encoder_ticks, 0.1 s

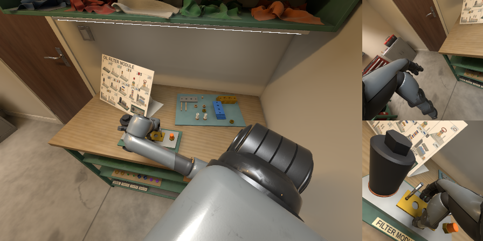R joints 2 13 -19 111 -24 -99 73, 498 -274 51, 1 0 -100, 54 -84 0, 53, tips 16 9 124, 26 79 125, 6 79 125, -14 42 57. L joints 20 47 -7 128 39 -97 36, 542 272 254, 0 0 -100, -100 0 0, 96, tips 17 13 122, 29 -106 123, 6 -107 125, -18 -107 121. Torso joints 731. Base. Head -48 48. Camera 103 -59 624, 45 -50 -74, -74 -67 0
2074,2191,1828,3309,1776,917,2873,53,16,9,124,26,79,125,6,79,125,-14,42,57,2274,2583,1973,3506,2492,944,2458,96,17,13,122,29,-106,123,6,-107,125,-18,-107,121,731,0,0,2048,1501,2595

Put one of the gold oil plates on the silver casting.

2074,2191,1828,3309,1776,917,2873,71,16,0,124,27,90,125,6,91,125,-14,41,61,2274,2583,1972,3506,2492,944,2458,96,17,13,122,29,-106,123,6,-107,125,-18,-107,121,731,0,0,2048,1502,2595
